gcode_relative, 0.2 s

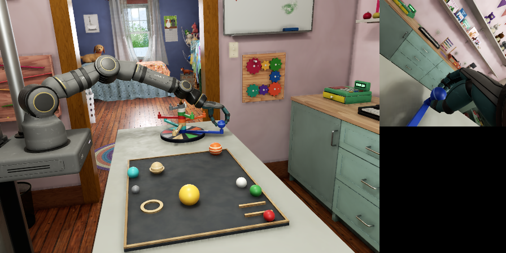R 719 146 65, 27 -7 -96, 94 -20 28, 29, tips 13 17 104, 18 58 105, 4 59 105. Base. Camera 403 -1028 421, 14 95 -29, 99 -17 -5

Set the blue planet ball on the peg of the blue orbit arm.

G91 G1 X0.0 Y0.0 Z0.0 A0.0 B0.0 C0.0 S13.6
M100 (thumb) 0.7 2.0 -0.5
M100 (index) -0.5 -1.6 0.4
